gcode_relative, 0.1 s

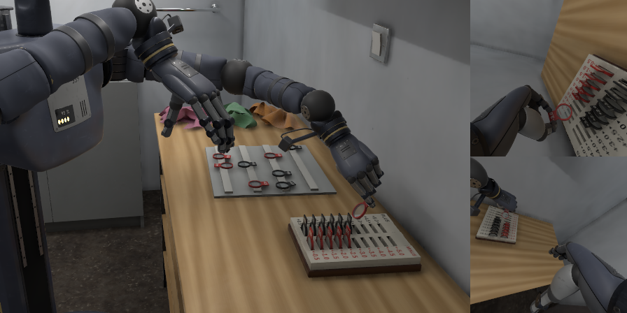R 495 -120 313, 0 0 -100, 100 0 0, 96, tips 15 -12 123, 21 106 124, 4 106 125, -13 107 122, -28 104 102. L 760 148 128, 49 25 -83, -49 87 -2, 8, tips 15 -30 124, 15 -63 126, 7 -44 65, -10 -42 57, -22 -41 52. Base. Camera 873 -847 627, -36 85 -39, 92 40 3

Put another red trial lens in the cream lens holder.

T2 G91 G1 X3.6 Y-5.0 Z-7.3 A0.0 B-0.4 C0.1 S0.0
